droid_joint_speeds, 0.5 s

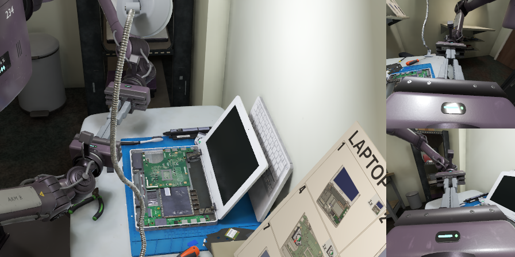R joints 64 50 -118 115 26 29 54, 340 57 183, 4 100 9, 100 -4 0, 0. L joints 67 77 -108 119 -1 47 47, 340 84 184, -4 -100 -9, -100 4 -1, 12. Torso joints 560. Base. Camera 718 -893 916, -14 79 -59, 98 21 4

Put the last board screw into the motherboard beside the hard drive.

[0.00, 0.00, 0.00, 0.00, 0.00, 0.00, 0.00, 1.00, -0.01, -0.02, 0.00, 0.00, 0.01, -0.02, 0.00, 0.92, 0.000, 0.000, 0.000, 0.000]
